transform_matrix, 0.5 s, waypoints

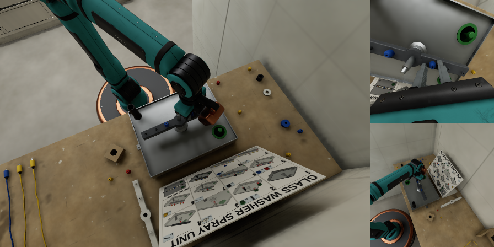R 468 289 123, 0 0 -100, -59 80 0, 27. Camera 725 220 712, -36 6 -93, 29 95 -6
matrix: -0.804 -0.595 0.002 0.468 -0.595 0.804 0.004 0.289 -0.003 0.002 -1.000 0.123; gripper: 0.027

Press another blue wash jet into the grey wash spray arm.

matrix: -0.809 -0.588 0.001 0.471 -0.588 0.809 0.001 0.296 -0.002 0.001 -1.000 0.148
